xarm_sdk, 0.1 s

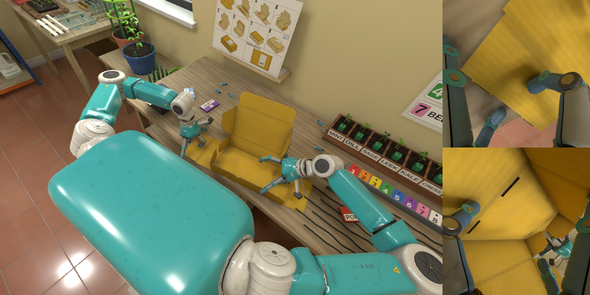R 403 -142 58, -7 70 -71, -8 70 71, 103, tips 0 -64 122, 100 0 105, 0 53 123, -93 0 110. L 363 189 3, 2 -15 -99, 12 -98 15, 40, tips 0 26 111, 92 0 112, 0 -27 111, -94 0 111. Base. Camera -51 -229 733, 51 34 -79, 59 -81 3
right.set_servo_cartesian([402.8, -142.2, 58.2, 135.1, 0.3, -174.1])
right.set_gripper_position(697)
right.move_thumb(0.0, -64.2, 121.8)
right.move_index(100.2, 0.0, 104.7)
right.move_middle(0.0, 52.6, 123.2)
right.move_ring(-93.4, 0.0, 109.7)
left.set_servo_cartesian([363.3, 189.0, 3.3, 171.3, 0.0, 7.1])
left.set_gripper_position(270)
left.move_thumb(0.0, 26.2, 110.8)
left.move_index(92.4, 0.0, 111.8)
left.move_middle(0.0, -27.2, 111.3)
left.move_ring(-93.7, 0.0, 110.8)
base.move(0.0, 0.0, 0.0)

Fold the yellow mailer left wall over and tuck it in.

right.set_servo_cartesian([402.0, -143.4, 51.2, 135.1, 0.2, -173.3])
right.set_gripper_position(831)
right.move_thumb(0.0, -84.6, 114.2)
right.move_index(100.2, 0.0, 104.3)
right.move_middle(0.0, 52.9, 123.4)
right.move_ring(-92.0, 0.0, 110.7)
left.set_servo_cartesian([363.4, 181.3, 1.4, 172.4, 0.2, 6.8])
left.set_gripper_position(282)
left.move_thumb(0.0, 26.1, 110.8)
left.move_index(96.1, 0.0, 108.3)
left.move_middle(0.0, -29.0, 114.2)
left.move_ring(-96.7, 0.0, 107.8)
